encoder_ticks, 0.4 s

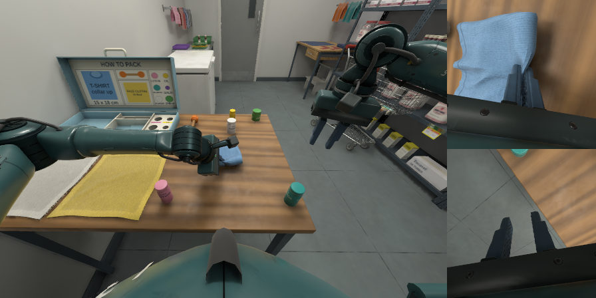R joints 103 58 -84 107 -75 102 -104, 421 -259 159, -2 5 -100, 41 91 4, 28. L joints 86 32 -95 117 -127 64 -2, 466 10 28, 48 -34 -81, -86 0 -50, 5. Torso joints 273. Base. Head 0 42. Camera 113 0 408, 74 0 -67, 0 -100 0
3220,2708,1088,3264,1190,3213,860,28,3021,2411,966,3376,608,2772,2028,5,273,0,0,2048,2049,2525

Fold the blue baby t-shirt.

3220,2708,1088,3263,1190,3213,860,28,3021,2412,966,3377,607,2773,2029,22,273,0,0,2048,2049,2525
